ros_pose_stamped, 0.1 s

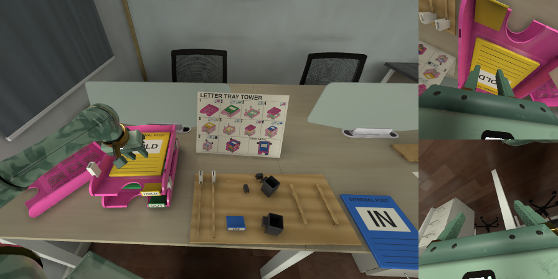R 169 -326 725, 41 0 -91, -2 100 -1, 110. L 416 393 951, 32 0 -95, -44 88 -15, 36. Base. Head 20 44. Camera 134 28 1405, 68 25 -69, 34 -94 0
right_pose: {position: {x: 0.1693, y: -0.3263, z: 0.7250}, orientation: {x: -0.008, y: 0.977, z: -0.002, w: 0.211}}
right_gripper: {position: 0.1100}
left_pose: {position: {x: 0.4158, y: 0.3935, z: 0.9514}, orientation: {x: -0.237, y: 0.958, z: -0.041, w: 0.157}}
left_gripper: {position: 0.0357}
base: {forward: 0.0000, left: 0.0000, turn_left: 0.000}
head: {pan: 0.349, tilt: 0.767}

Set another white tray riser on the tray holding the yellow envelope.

right_pose: {position: {x: 0.1694, y: -0.3265, z: 0.7248}, orientation: {x: -0.008, y: 0.977, z: -0.001, w: 0.211}}
left_pose: {position: {x: 0.4402, y: 0.3451, z: 0.9460}, orientation: {x: -0.230, y: 0.961, z: -0.048, w: 0.149}}
base: {forward: 0.0001, left: 0.0000, turn_left: 0.000}
head: {pan: 0.347, tilt: 0.769}
